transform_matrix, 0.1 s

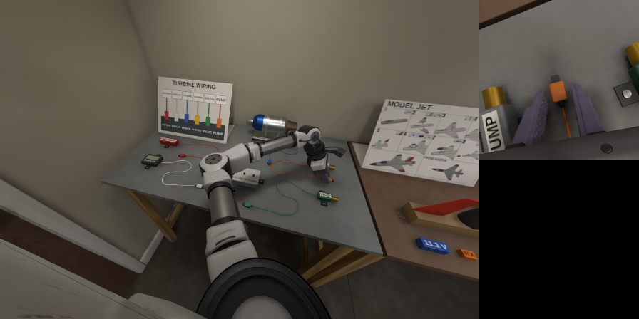R 771 -200 19, -7 -57 -82, -99 11 0, 30. Camera 248 25 552, 68 21 -70, 30 -95 0
matrix: -0.089 -0.994 -0.067 0.771 -0.813 0.112 -0.572 -0.200 0.576 0.004 -0.818 0.019; gripper: 0.030

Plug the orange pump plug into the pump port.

matrix: -0.089 -0.994 -0.066 0.771 -0.813 0.111 -0.572 -0.202 0.575 0.003 -0.818 0.014
